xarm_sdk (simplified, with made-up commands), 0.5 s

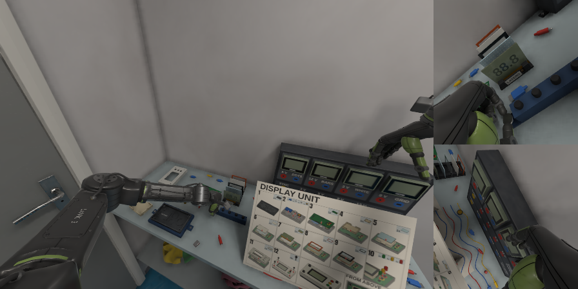R 597 -335 370, -30 -14 -94, 86 39 -33, 96, tips 15 -12 123, 21 106 124, 4 106 125, -13 107 122, -28 104 102. L 560 195 10, 0 -1 -100, -100 8 0, 6, tips 18 -31 106, 18 -60 108, 6 -44 71, -10 -40 63, -21 -39 57. Base. Head 19 28. Camera 110 30 627, 83 29 -47, 33 -94 0
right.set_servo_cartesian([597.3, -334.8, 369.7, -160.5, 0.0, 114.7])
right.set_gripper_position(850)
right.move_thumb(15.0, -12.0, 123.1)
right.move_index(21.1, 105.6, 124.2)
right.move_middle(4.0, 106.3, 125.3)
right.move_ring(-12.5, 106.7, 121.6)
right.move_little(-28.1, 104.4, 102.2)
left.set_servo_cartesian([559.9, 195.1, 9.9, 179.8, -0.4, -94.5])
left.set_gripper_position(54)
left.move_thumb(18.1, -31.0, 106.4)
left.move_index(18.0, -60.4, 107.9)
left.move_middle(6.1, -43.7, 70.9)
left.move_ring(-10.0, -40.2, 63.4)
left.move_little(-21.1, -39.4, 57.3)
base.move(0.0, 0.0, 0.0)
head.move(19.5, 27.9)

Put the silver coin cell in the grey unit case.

right.set_servo_cartesian([597.5, -334.8, 369.7, -160.4, 0.0, 114.7])
left.set_servo_cartesian([560.3, 195.0, 27.0, 179.8, -0.4, -94.5])
left.set_gripper_position(0)
left.move_thumb(17.9, -33.3, 104.4)
left.move_index(19.0, -55.3, 105.9)
left.move_middle(6.1, -43.7, 65.5)
left.move_ring(-9.9, -40.6, 58.9)
left.move_little(-21.1, -39.9, 53.8)
base.move(-0.3, -0.2, 0.0)
